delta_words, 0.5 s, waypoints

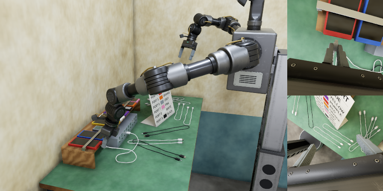R 303 309 1749, -32 93 -20, -51 0 86, 110. L -195 619 1042, -30 95 9, 28 0 96, 11. Base. Camera 732, 0 33 94, 100 0 0

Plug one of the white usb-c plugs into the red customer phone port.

R right 0 L left 15 away 4 tipaway 0 close 11
